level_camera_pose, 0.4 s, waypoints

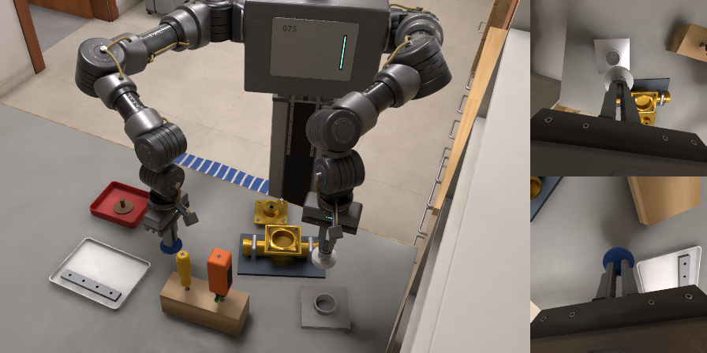R -194 994 828, 0 100 0, -48 0 -88, 10. L 159 870 720, 0 100 0, -96 0 29, 8. Base. Camera 1094, 2 69 73, 100 -3 0
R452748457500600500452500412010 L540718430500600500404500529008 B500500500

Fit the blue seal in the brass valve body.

R483746461500600500496500400000 L540718430500600500404500529000
